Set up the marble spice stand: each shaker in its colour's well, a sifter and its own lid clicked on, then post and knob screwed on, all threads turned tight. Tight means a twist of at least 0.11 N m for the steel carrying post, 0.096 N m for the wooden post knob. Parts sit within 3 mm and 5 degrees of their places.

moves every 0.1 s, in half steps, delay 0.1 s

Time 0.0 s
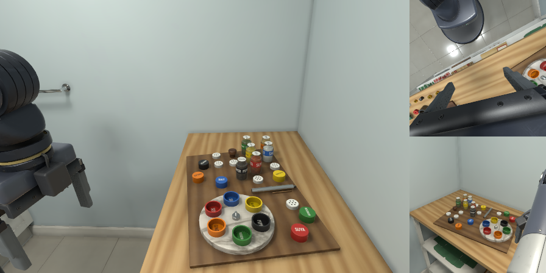C525 R437569315499600500528500596110e358538313

hold
R498496500
R498488500e500490500
R500478498e500476500
R500468498e500466500
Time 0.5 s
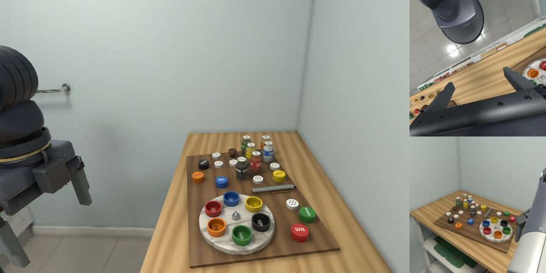C525 R437566315499600500528500596110e358536313

R498462498e500462500
R498452500e502460500
R500448500e504460500
R500454498e502460500
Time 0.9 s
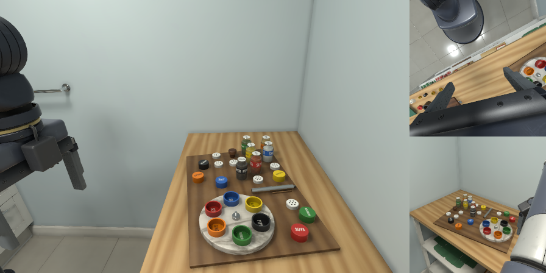C525 R437556315499600500528500596110e358527313

R498460498e500460500
R498460498e498458500
R498458500e500458500
R500460500e500458500
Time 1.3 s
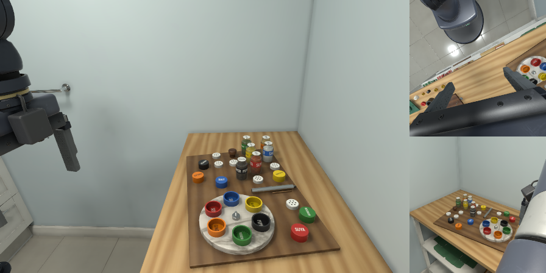C525 R437547315499600500528500596110e358518313

R500460498e500460500
R498456498e500458500
R498456498e500458500
R498460500e500458500
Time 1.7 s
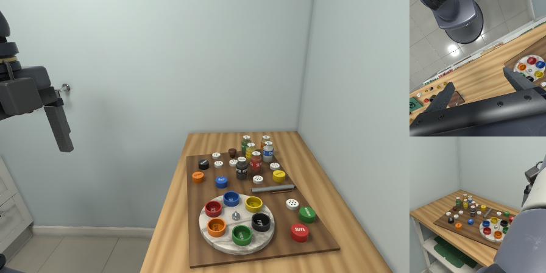C525 R437538315499600500528500596110e358509313

R500460500e500460500
R500458498e500460500
R498460498e500460500
R498460498e500460500
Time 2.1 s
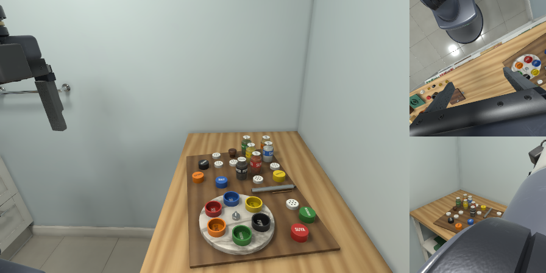C525 R437529315499600500528500596110e358500313

R498460500e500460500
R500460500e500460500
R500460498e500460500
R498462498e498460500
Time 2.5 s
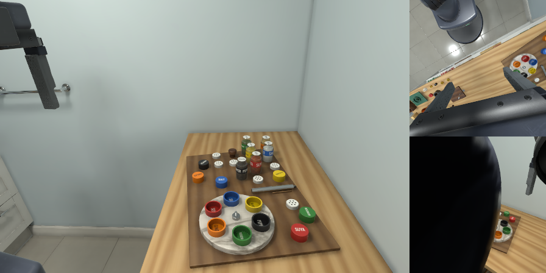C525 R438521315499600500528500596110e359492313

R498470498e496460500
R498478500e494468499
Re498484500
hold
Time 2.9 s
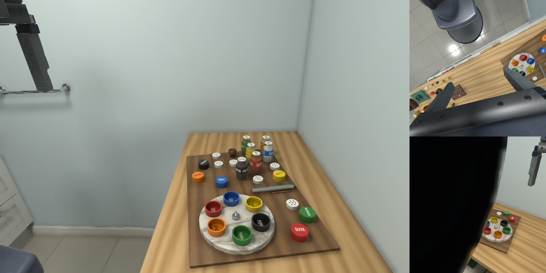C525 R437516315499600500528500596110e358485313

R500498498
hold
hold
hold
B501504501
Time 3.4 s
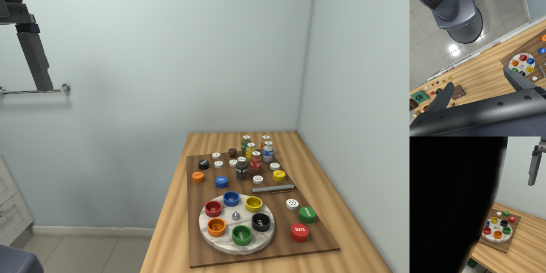C525 R437516315499600500528500596110e358485313

B502511503
B504520505
B505529507
B507538509
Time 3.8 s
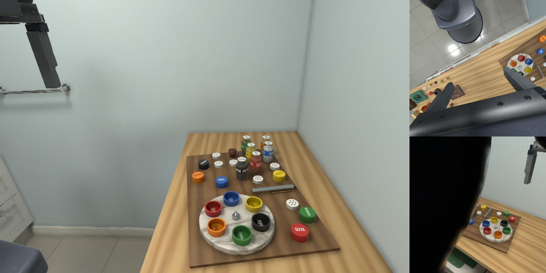C525 R440516321499600500527500596110e361485320

B508546511
B509553512
B510558514
B511561515
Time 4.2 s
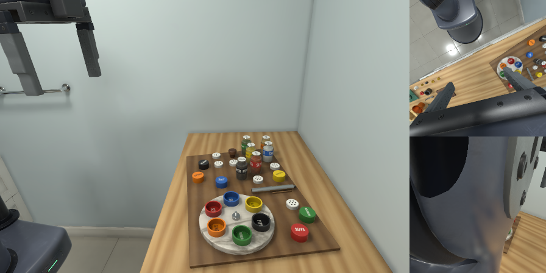C525 R449516344499600500524500597110e371485342

B511565516
B511568516
B511568517
B512568517
